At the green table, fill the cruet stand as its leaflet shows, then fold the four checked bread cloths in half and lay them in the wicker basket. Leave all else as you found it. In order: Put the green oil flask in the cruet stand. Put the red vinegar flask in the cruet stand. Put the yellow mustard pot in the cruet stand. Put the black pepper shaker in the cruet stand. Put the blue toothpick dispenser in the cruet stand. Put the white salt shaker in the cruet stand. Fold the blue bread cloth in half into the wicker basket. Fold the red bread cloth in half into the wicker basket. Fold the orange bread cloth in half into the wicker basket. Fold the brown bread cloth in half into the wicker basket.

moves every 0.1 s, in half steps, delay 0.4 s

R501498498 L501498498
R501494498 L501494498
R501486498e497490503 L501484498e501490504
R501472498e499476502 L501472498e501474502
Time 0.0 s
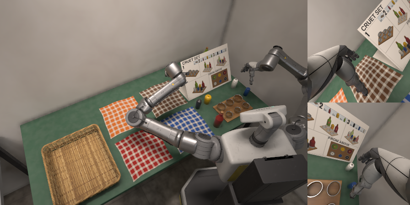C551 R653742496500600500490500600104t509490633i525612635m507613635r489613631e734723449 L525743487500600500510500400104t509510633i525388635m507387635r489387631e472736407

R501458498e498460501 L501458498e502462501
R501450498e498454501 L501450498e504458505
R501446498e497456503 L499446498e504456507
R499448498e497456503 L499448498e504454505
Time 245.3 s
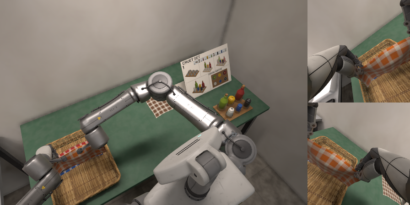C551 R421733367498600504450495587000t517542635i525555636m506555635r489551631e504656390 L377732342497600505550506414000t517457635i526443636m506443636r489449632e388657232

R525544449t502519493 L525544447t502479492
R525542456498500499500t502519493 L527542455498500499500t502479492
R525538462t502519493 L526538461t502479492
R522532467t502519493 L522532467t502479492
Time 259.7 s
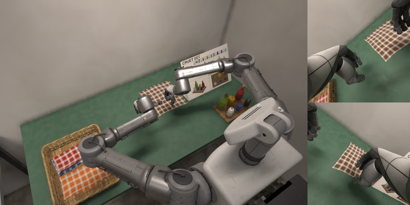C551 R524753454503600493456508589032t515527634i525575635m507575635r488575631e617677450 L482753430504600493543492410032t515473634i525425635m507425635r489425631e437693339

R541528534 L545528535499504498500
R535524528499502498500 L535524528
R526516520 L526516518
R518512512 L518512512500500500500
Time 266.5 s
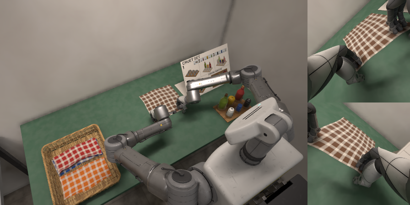C551 R544788460505599488458513590032t515527634i525575635m506575636r488575631e631695448 L503788436506599488538487409032t515473634i525424635m506426635r489425631e453716351

R497504482 L498502486i500500501m500501500
R498504486i501496500 L497502490i500498501
Li500498500m499502500
R499504490
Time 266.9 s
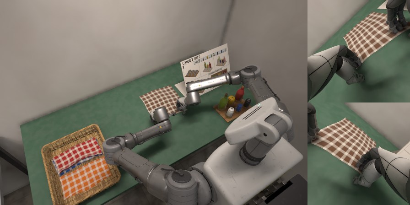C551 R544788457505599488459513590033t515527634i525576635m506576635r488575631e630695448 L503788433505599488538487408031t515473634i524428635m507424635r489425631e452716349

Ri500495500
Lm500502500
R500500492 L499496496
R500494492i500495499 L499488496
R499482496i500496499 L500478500
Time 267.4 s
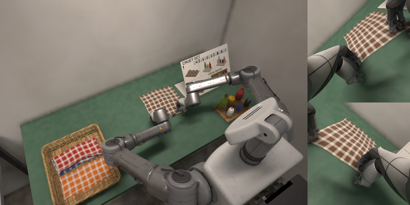C551 R544788456505599488459513590032t515527634i525576636m506575635r488575631e630695447 L503788432505599488538487408032t515473634i525426635m506425635r489425631e451716348

R498468501i500499499 L498468509
R497468511i500503500 L493472521m500499500
R494480529 L489484534
R491490540 L485494544500498500500
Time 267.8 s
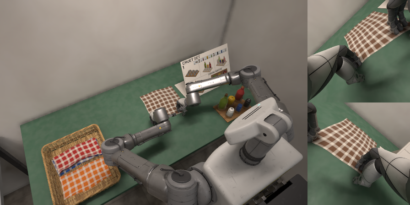C551 R543786456506599488458514590030t515527634i525571635m506575635r488575631e630695448 L502786432506599488538486409031t515473634i525426635m507426635r489425631e451715348

R488496545 L484498546e518490528
R488498545i500501500 L484498546502498501500e520492528
R489498543502500501500 L486496546e522494527
R489498541 L483498544e522496525
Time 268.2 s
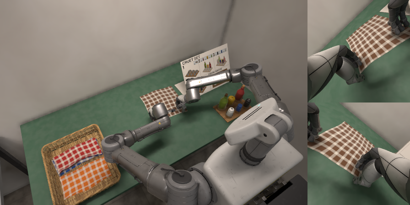C551 R542782461506599487458514590031t515527634i525574635m506575635r488575631e630692448 L500782438506599487539486409031t515473634i525426635m507425635r489425631e452713352

R489500543 L484498546502498501500e524496526
R490500544 L484498546e527496528
R490498544502500501500 L484498546
R487498543 L483498544
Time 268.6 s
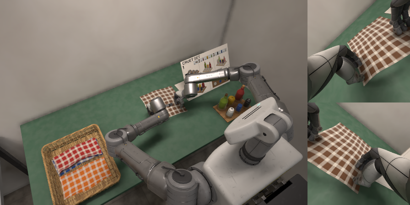C551 R539782471506599488458514590031t515527634i525575635m506575635r488575631e627692448 L497782449506599488539486409031t515473634i525426635m507425635r489425631e456711357

R487498543 L485498544502498501500
R489498543 L483498544
R489498543502500501500 L484498546
R489500541 L485498544502498501500
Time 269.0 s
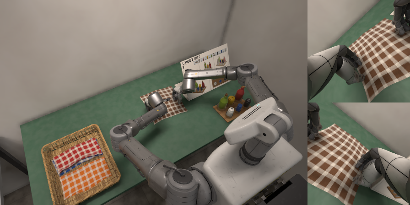C551 R537782481505599488458513590031t515527634i525575635m506575635r488575631e624693448 L493782459505599488540487409031t515473634i525426635m507425635r489425631e461710363

R491502536 L486500537
R493506525 L489506528
R495510512 L494510514
R499510502 L499510502
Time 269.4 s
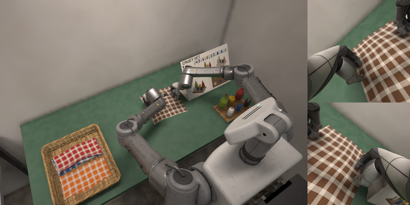C551 R534782490505599489458513590031t515527634i525575635m506575635r488575631e620694448 L489783469505599489542488410031t515473634i525426635m507425635r489425631e468709368

hold
L499500496502500499500
hold
hold
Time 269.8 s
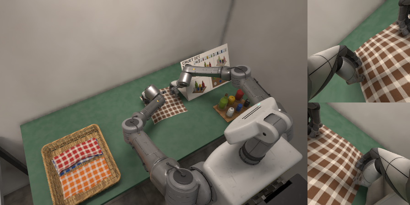C551 R533785494505599489458512590031t515527634i525575635m506575635r488575631e617696447 L488785474505599489542488410031t515473634i525426635m507425635r489425631e473710371

R499502498 L499502496
R500506500502500499500 L499504496
R502506499 L501506498502500501500
R501506498502500501500 L501506498
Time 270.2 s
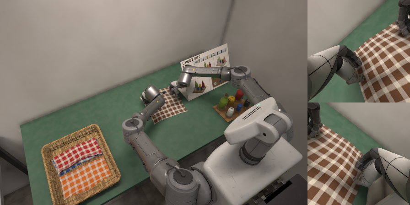C551 R533785494505599489458512590031t515527634i525575635m506575635r488575631e617697447 L488785474505599490542489410031t515473634i525426635m507425635r489425631e473710371

R501506498 L499506496e510500506
R501506498 L499506496
R499502498502500499500
hold
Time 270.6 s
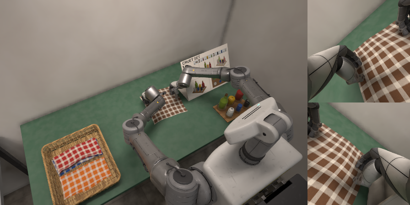C551 R533787495505599490458511590031t515527634i525575635m506575635r488575631e617698447 L488787474504599491542490410031t515473634i525426635m507425635r489425631e473712371

R499496498
hold
hold
R499500496 L499500496
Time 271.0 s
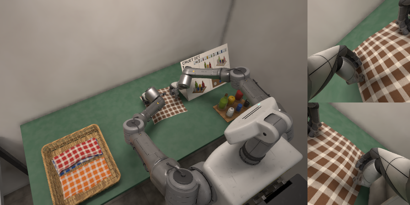C551 R533788495505599491458510590031t515527634i525575635m506575635r488575631e616698447 L488788474504599491542490410031t515473634i525426635m507425635r489425631e473711371

R499504496
R501506496 L501500496
R501508496 L501502496
hold
Ri500501501
R504508491m500501501 L500504494
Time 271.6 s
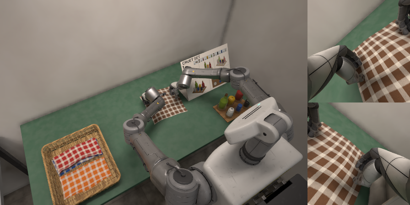C551 R533788495504600491458510590031t515527634i525574635m506574635r488575631e616698447 L488788474504599491542490410031t515473634i525426635m507425635r489425631e474711371

R505506488m500502501 L504504491
R506508486 L504504486i501500500
R506508484 L504504486
R506508484 L504504486
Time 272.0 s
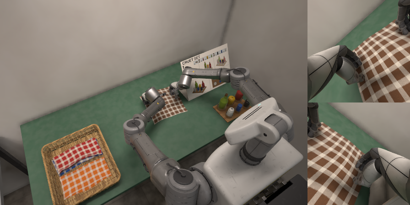C551 R533788495504600492458509590030t515527634i525574635m506574635r488575631e616698447 L488788474504600491542490410032t515473634i525425635m507425635r489425631e474712371

R506506484i500496500m501498500 L506504486i500505500
R505506482i500494499m501498499 L508504485i499506500
R505508482i500492499m500499499 L508504485i499508499
R507506481i500490499 L506504484i499510499
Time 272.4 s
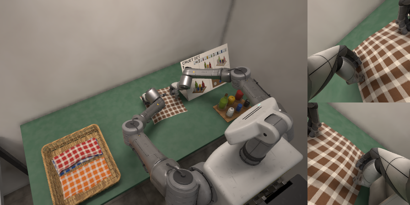C551 R534788494504600492458508590034t515527634i525579636m506577636r488575631e618698447 L488788472504600492542491410034t515473634i526421636m507425635r489425631e472712369

R508506483i499490498 L504502484i499510498
R506506484i499489498 L504502486
R506506484i499490498 L505502488i499505499
R506504486 L504500486i500499500
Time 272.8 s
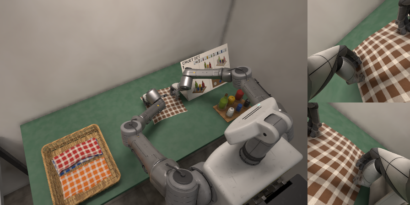C551 R535788492503600492458509590034t515527634i525580636m507575635r488575631e619697447 L490788470504600492542491410033t515473634i525422636m507425635r489425631e470712368

R506502486 L506502486i500496501
R506504486i500501500 L506502486i501495501m500502500
R506504486i500505501m500498501 L504502486
R506506486i500506501m500497501 L504502486i500498500m500503500
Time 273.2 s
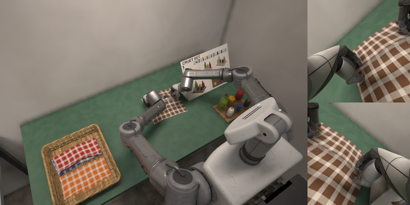C551 R536788490504600492458509590030t515527634i525571635m507576635r488575631e620697447 L490788468504600491542490410030t515473634i524431635m507424635r489425631e469713367

R506506484m500495501 L504504486i500499500
R508508483m500494500 L505504488
R508508483m500492499 L505504488i500502500
R508508483m500491498 L504504486
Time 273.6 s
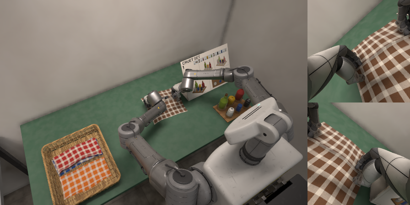C551 R537788488504600492458509590032t515527634i525572635m507578636r488575631e622696448 L491788466504600491542490410032t515473635i525425636m507425635r489425631e468713366

R506508484m499491498 L504504486i500505500
R505506488m499493499
Rm499496499 Li499507499m500500499
Rm500502500 Li499508499m500499500
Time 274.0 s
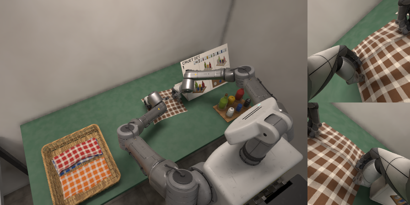C551 R537788487504600492458509590033t515527634i525574635m507579636r488575631e623696448 L492788465504600492542491410033t515473634i525422636m507426635r489425631e467713365

Ri500497500m501504501 Li499508498
Li499508498
Ri500496500
Rm500501500 L501502496
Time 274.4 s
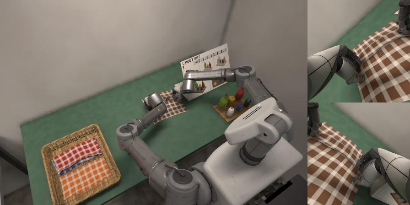C551 R538788485504600492458509590030t515527634i525577636m506570635r488575631e623696448 L492788464504600492542491410033t515473634i525422636m507426635r489425631e466714365

Ri500495499 Li500498501
R500504494 L501500496i501496501
R500498494i500495499m500501500 L501494496i501496501
R500490494t500502500i500498500m500498500r500499500 L499486496500500500500t500498500i501499501m500502501r500502500
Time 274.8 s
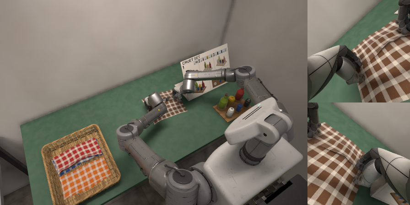C551 R538788485504600492458509590032t515527634i525577636m507574636r488575631e623696448 L493788464504600491542490410029t515473634i524430634m507425635r489425631e466714365

R501488496505500503500t500505499i500499500m500498500r500495500 L499486498507498502500t500497499m500501500r500504500
R501490496512500505500t500501500m500499500r500499500 L499492498514500504500t501491498i499504499m500502499r500506500
R501496498516500506500t500504500i500498500m500499500r500497500 L499498498517500508500t500499500i500501500r500501500
R499498498517500508500t500499500i500499500r500501500 L498498499517500508500m500502500
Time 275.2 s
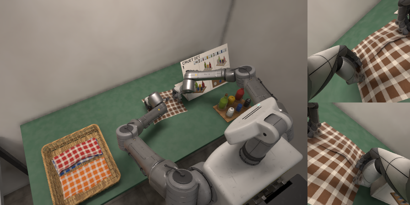C551 R538787485504600491458510590030t515527634i525572635m507574635r488575631e624696448 L493787464504600491542490410031t515473635i525426635m507425636r489425631e466713364

R499500498517500508500 L500500500517500508500
R499500498514500506500 L500500500514500506500
R499500498509500504500 L501504498509500504500
R499502498 L499504498
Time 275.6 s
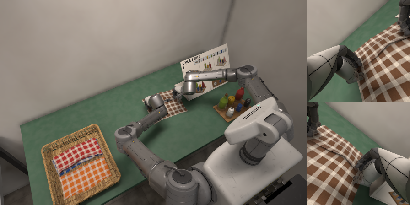C551 R538786485499600501458499591025t515531634i525572635m507572635r488572631e626695448 L492786464499600502542502409025t515469634i525428635m507427635r489428631e464716362

R499506496 L499508498
R499508496 L499506498
hold
hold
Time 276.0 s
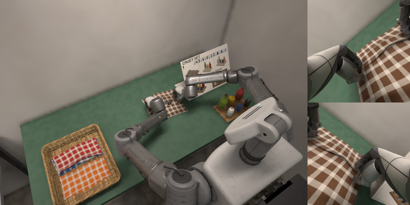C551 R538787486496600508458491590026t515529634i525572635m507572635r488573631e627697447 L492787465496600509542510410026t515471634i525428636m507428635r489427631e464719360

R499500498
Rt500500501
L499500498
L499502498
R499502498 L499504498
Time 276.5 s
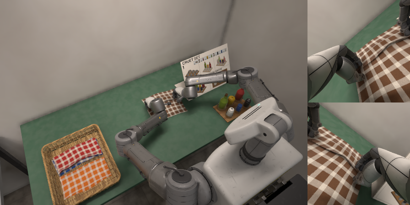C551 R538788486496600508458491590026t515529634i525572635m507572635r488573631e627698447 L492788465496600509542510410026t515471634i525428636m507428635r489427631e464719360

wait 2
R499504498t500499500
hold
R499504502 L498502501
R497502505t500499500 L497502503
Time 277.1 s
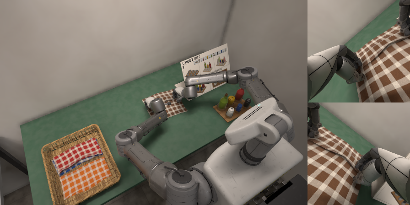C551 R538788486496600508458491590026t515530635i525572635m507572635r488573631e627698447 L492788465496600508542509410026t515471634i525428636m507428635r489427631e465720360

R496502507 L495502505
R496502507502500501500 L494502508
R496502509t501503499 L494502508
R496504509t501505499 L494502508t501496499
R496502509t501507499 L494502508t501495499
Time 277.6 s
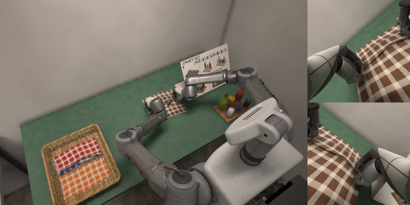C551 R537788487497600508458491590029t514526635i525572635m507572635r488573631e626698447 L492788466496600508542509410029t515473635i525428636m507428635r489427631e465719360

R496502509t501508499 L494502508t501494499
R494502510t501508499 L494502508t501494499
R494502508 L494502508t501494499
R494502508t501506499 L494500508t501494499
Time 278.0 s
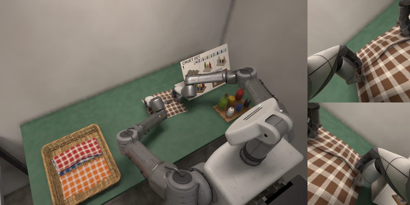C551 R536788488496600508458491590030t514525634i525572635m507572635r488573631e625698447 L491788467496600508542509410030t514474635i525428636m507428635r489427631e466719361

R496500507 L493500506t501494499
L497500503
hold
R499500498t500501500 Lt500498500
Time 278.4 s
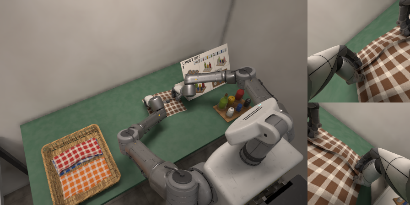C551 R536788490496600508458491590026t515530634i525572635m507572635r488573631e624698447 L490788469496600508542509410026t515470634i525428636m507428635r489427631e467719362

Lt500499500
R499500498500500500500t500500501i500499500m500499500r500499500 Li500501500m500501500r500501500
R499500498498500499500t500502500i500498500r500495500 L499500498498500499500t500500501
R499500498495500497500t500499500i500499500r500499500 L499500498495500497500i500502500m500502500r500502500
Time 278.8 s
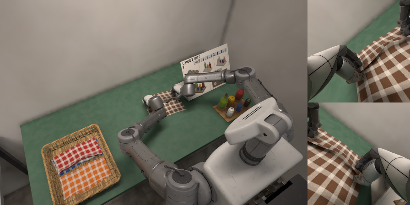C551 R535788491496600509458491590023t516532634i525572635m507572635r488573631e624698447 L490788470496600508542509410024t516468634i525428636m507428635r489427631e467719363

R499500498493500496500t500501500i500499500m500499500r500497500 L500500500493500498500t500499500i499503500r500505500
R499500498493500496500t500499500i500499500m500498500 L499500498493500496500t500493498i499506498m500503499r500507500
R499500498493500498500t500501500m500499500r500496500 L499500498493500496500t501489497i499508498m500504499r500507500
R499500496493500498500t500507498i499495499m500498499r500495500 L499500498493500498500t501489497
Rt501513497i499492498m500496499 L501498496t500489497i500506499m500504499
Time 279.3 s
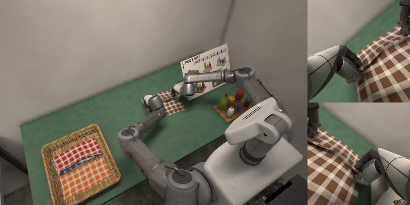C551 R535788491497600506458494590021t516533634i525570635m507571635r488571631e623697447 L490788470497600506542507410021t516467634i525430636m507429635r489429631e468718364

R501498496t501515495i499491497m500496498 Lt500492498i500505499m500504499r500501500
Rt500511497m500496499r500498500 L500498494502500499500t500494498m500504499r500502500
R502498493t500506498i500496499m500497499r500498500 Lt499494498i499505498m500503499
Rt499504499 L501498496t500494498m500503499r500503500
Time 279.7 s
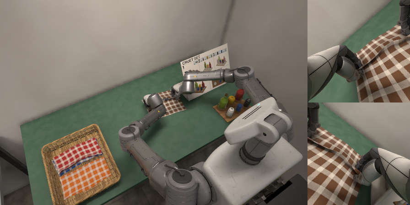C551 R535789491500600500458499591016t516536633i524567635m507569635r488566631e622697448 L490789470499600501542501409006t517457632i524437634m507433635r489436632e469717365

Rt499505499m500498500 L501498496t499494498
R501498498t499505498i499495499m500498500r500499500 Lt500494498i499506499
R501498496502500499500t499506498r500498500 L500498494t500494498m500502500
Rt500506498i499494499m500497500 L500498494502500501500t500494498
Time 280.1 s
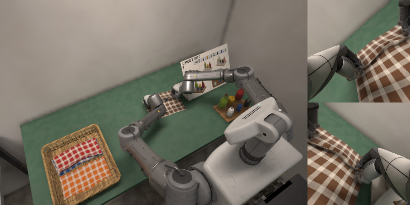C551 R535789490500600500458499591001t518546631i524562633m507565634r488564631e622697447 L490789469500600501542501409000t518454631i524439634m507436634r489438632e468717364

R501498496t500507498r500498500 Lt500493498i499507498m500503500r500501500
R501498496501500502500t500507498 Lt500492497r500502500
R501498496t500508498i499493498m500497499r500498500 Lt500492497i499507497m500503499
Rt500508497m499496499 Lt500491497i499508497m500503499
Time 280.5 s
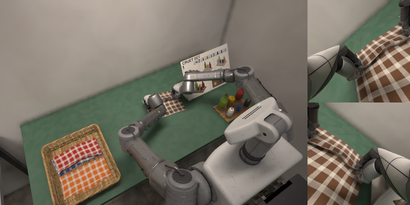C551 R536789490500600501458499591001t518546631i524562634m507564634r489562631e622697447 L490788469499600501542501409000t518454631i524439635m507437634r489440632e468717364

Rt500509497i499492497r500498500 Lt500491497r500501500
Rt500509497 Lt500491497
Rt500509496 Lt500491497m499503499
Rt500509496r500499500 Lt500491497
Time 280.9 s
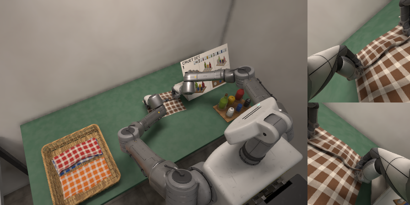C551 R536789490499600501458498591000t518546632i524562635m507563634r489560631e623697447 L490788469499600502542502409000t518454632i524439635m507438634r489442632e468717364

Rt500509496m500496498 Lt500491497
Rt500509496 Lt500491497
Rt500509497 Lt500491497m500504499r500501500
Rt500509497 Lt500491496i499509497
R499496498t500509497 L499496496t500491496
R499492498t500509497 L499492496t500490496i499510497
R499488496t500509497 L499490498t500490497
R501486496t500509497 L501488498t500490497
R501484498t500509497 L501484498t500489496m500503499r500501500
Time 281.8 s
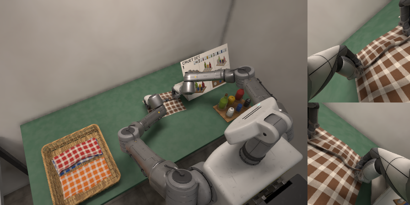C551 R536789490499600501458498591000t518546632i524562635m506562634r489558631e623697447 L490788469499600502542502409000t518454632i524439635m506439635r489443632e468717364

R499482498t500509497 L499482498t501489496m500504499
R497480497t500509496i499491497 L499480498t501489495i499511496
R499476496t500509496 L499478496t501489495m500504498r500501500
R499474498t500509496 L499474496t501489496
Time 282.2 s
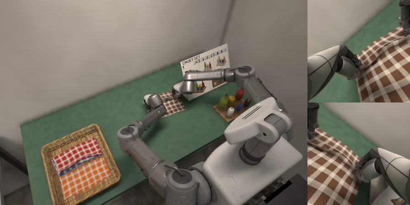C551 R536786490499600501458498591000t518546632i524562635m506562634r489558631e624695448 L490786469499600502542502409000t518454633i524439636m506440635r489443632e467716364

R501472498t500509497 L499472498t501489496e496480507
R501472498t500509497 L499472498t501489496
R499470496t500509497 L501472498t501489496
R499470496t500509496 L501470498t501489496
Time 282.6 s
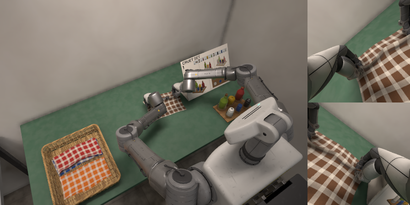C551 R536782490499600501457498590000t518546632i524562635m506562634r489558631e624693448 L490782469499600502542502409000t518454632i525440635m506441635r489445632e465714364

R499472498t500509496 L499472498t501489496
R499478498t500509496 L499476496t501489496
R499484496t500510497 L499484496t501489496
R499490496t500510497 Lt501489496
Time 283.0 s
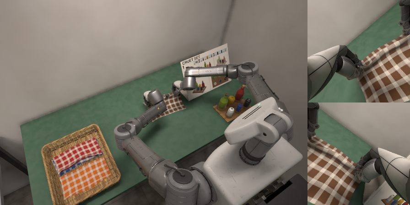C551 R536776490499600501458498591000t518546632i524562635m506562634r489558631e626689449 L490776469499600502542503409000t518454632i525439635m506440635r489445632e464711364

Rt500510497 Lt501489496
Rt500510496 Lt501489496
Rt500510496m500496499r500499500 Lt501489496
Rt500510496i499490497 Lt501489496
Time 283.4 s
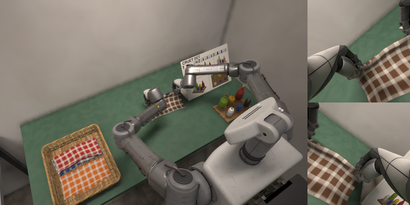C551 R536773490499600501458498591000t518546632i524562635m506562634r489558631e626688449 L490773469499600502542502409000t518454632i525439635m506440635r489445632e463709364

R501492496t500510496 L499490496t501489495
R501480496t500510496 L499478496t501489495
R500462494t500510496 L500462494t501489496
R500448492502500499500t500511496m500496498 L502448491t501489496
R500438492t500511496 L501436489t501489496e487464504
R500428492t500511496 L499430488t501489496e484458502
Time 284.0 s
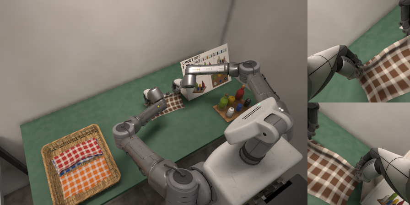C551 R536772490499600501458498591000t518546632i525562635m506562635r489557631e627687449 L490772469499600502542502409000t518454632i525439635m506440635r489445632e462708364

R499424490500498500500t500511496r500499500 L499424490500498500500t501489496e486456502
R499422490t500511496m500495498 L499424490t501489496
R497426488t500511496 L499422488t501489496
R494426485502500499500t500511496 L495424483500500500500t501489496
